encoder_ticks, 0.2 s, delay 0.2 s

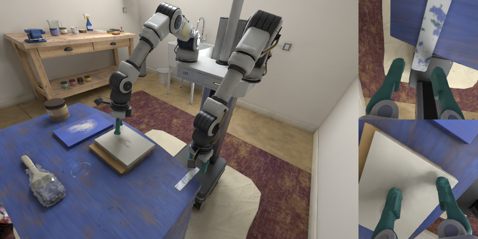R joints -14 60 -13 77 11 36 45, 581 -144 915, 16 -6 -99, -71 -71 -7, 50. L joints 13 58 12 89 -19 35 5, 509 204 881, 0 1 -100, -9 -100 -1, 38. Torso joints 740. Camera 892 350 1357, -69 -44 -57, -59 80 9
1888,2730,1902,2924,2170,2454,2565,50,2191,2712,2188,3058,1832,2447,2100,38,740

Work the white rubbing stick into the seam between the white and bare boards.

1888,2731,1902,2923,2170,2454,2565,50,2189,2726,2185,3052,1835,2434,2109,34,740
